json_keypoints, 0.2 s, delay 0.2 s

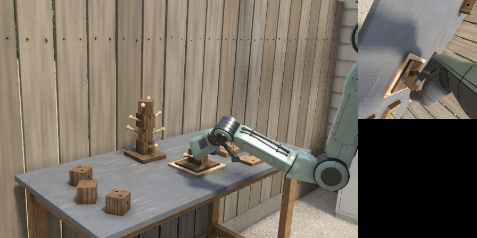R 591 129 85, 54 -75 -39, 63 66 -41, 8, tips 20 37 149, 21 76 150, 8 53 90, -13 48 80. Camera -493 1048 569, 79 -56 -24, -57 -82 4
{"arm": {"points": [526.8, 218.8, 131.5, 582.3, 119.5, 90.8, 600.1, 138.3, 79.2], "thumb": [19.6, 36.8, 149.0], "index": [20.7, 75.7, 150.4], "middle": [7.8, 52.8, 89.8], "ring": [-13.5, 48.5, 79.6]}}

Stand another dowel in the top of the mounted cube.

{"arm": {"points": [536.3, 124.9, 156.9, 592.6, 40.4, 91.4, 607.7, 62.3, 82.2], "thumb": [19.4, 36.2, 149.0], "index": [20.6, 75.6, 150.4], "middle": [7.8, 52.8, 90.0], "ring": [-13.5, 48.5, 79.7]}}
